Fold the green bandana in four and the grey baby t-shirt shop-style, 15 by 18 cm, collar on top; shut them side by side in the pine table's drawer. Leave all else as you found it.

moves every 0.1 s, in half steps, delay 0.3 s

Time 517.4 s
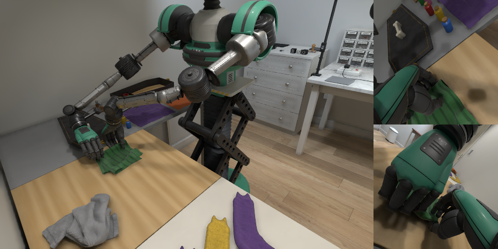C530 R401639427523594476565466432016t515531624i521563625m504562625r487563621l472565609e425567504 L419639444518596481567474430016t515469624i521437625m504438625r488437622l472435609e503563419

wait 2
R499498501t500499500i500501500m500501500r500501500l500501500 L497498503501500501500t500501500i500499500m500499500r500499500l500499500
R499494501 L494494503503500503500
R496490504501500501500m500501500 L494490506504500504500
R496486507 L496486504506500506500
R494482509503500503500 L496482504507500507500
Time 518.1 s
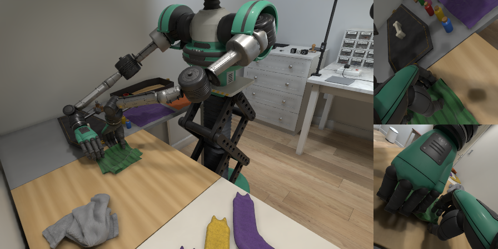C530 R401639427523594476565466432024t515527625i521567625m504566625r487567621l472569609e425567504 L419639444518597481567474430024t515473624i521433625m504434625r487433622l472431609e503563419

R493476507503500503500 L500476503509498508500
R492472506503506503500 L507470499509490508500
R492468503503514503500e482488550 L514466494510482510500
R493464504503518503500 L524460490510478513500
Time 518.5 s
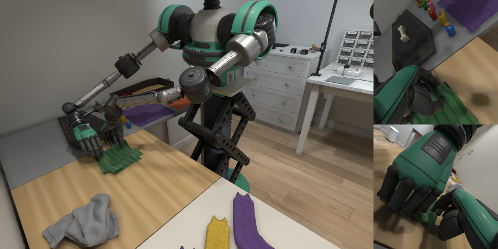C530 R400636428522595477566468432026t514527625i521567625m504567625r487568621l472570609e424567507 L418636445514598485568479429025t515473624i521433625m504433625r487432622l472431609e504563417

R493458504501518501500 L532456487510476513500
R493460504501520501500 L540456483510476513500
R493462501501520501500 L542460480510476513500
R494470500501522501500 L545470477510476513500e569502447
